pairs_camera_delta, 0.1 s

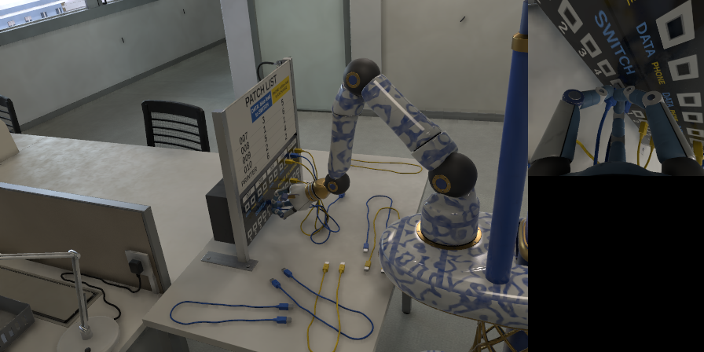R 38 102 1590, -71 33 62, 12 -81 57, 4, tips 0 -12 145, 3 2 140, -9 11 145. Base. Camera 938, -12 -87 -47

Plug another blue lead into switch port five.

position x=+6 y=+2 z=-2 rotation rx=-0.1 ry=-0.1 rz=+0.0 grip=+4 thumb thumb_x=+0 thumb_y=+18 thumb_z=-10 index index_x=-15 index_y=-8 index_z=-11 middle middle_x=+22 middle_y=-18 middle_z=-18 | base forward=+0 left=+0 turn_left=+0.0
